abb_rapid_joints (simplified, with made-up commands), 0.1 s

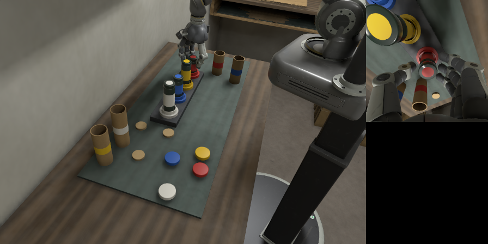R joints -17 44 -20 111 21 34 -19, 566 3 111, 1 0 -100, 97 -24 1, 54, tips 0 -39 175, 30 36 178, 0 38 178, -30 36 178. Torso joints 913. Base. Camera -109 875 720, 47 -58 -67, -75 -67 5
MoveAbsJ [-17.0,44.0,-20.1,110.9,20.9,34.1,-18.8], v10, fine, tool0;
g_MoveTo 54.3;
Set_thumb [0.0,-39.2,175.5];
Set_index [30.3,36.3,177.6];
Set_middle [0.0,38.4,178.1];
Set_ring [-30.3,36.3,177.6];
Set_torso [912.7];
Set_base [0.0,0.0,0.0];

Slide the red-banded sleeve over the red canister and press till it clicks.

MoveAbsJ [-17.1,43.7,-20.3,111.0,20.7,34.3,-18.7], v20, fine, tool0;
g_MoveTo 59.0;
Set_thumb [0.0,-43.2,175.5];
Set_index [30.3,41.3,177.6];
Set_middle [0.0,41.4,178.1];
Set_ring [-30.3,41.3,177.6];
